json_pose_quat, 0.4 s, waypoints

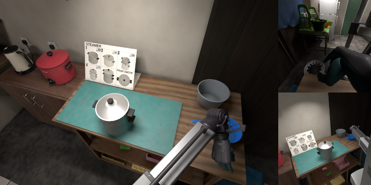R 699 -254 126, 12 -57 -81, -98 -20 0, 19, tips 15 21 122, 15 74 123, 6 36 87, -9 31 78, -18 32 70. Base. Camera 319 -100 889, 46 45 -77, 63 -77 -7
{"arm": {"position": [0.699, -0.254, 0.126], "rotation": [0.192, 0.736, -0.604, 0.237], "gripper": 0.019, "thumb": [0.015, 0.021, 0.122], "index": [0.015, 0.074, 0.123], "middle": [0.006, 0.036, 0.087], "ring": [-0.009, 0.031, 0.078], "little": [-0.018, 0.032, 0.070]}, "base": [0.000, 0.000, 0.000]}

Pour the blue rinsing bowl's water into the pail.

{"arm": {"rotation": [0.191, 0.736, -0.604, 0.237], "ring": [-0.009, 0.031, 0.077], "little": [-0.018, 0.033, 0.071]}, "base": [0.026, 0.045, -0.002]}
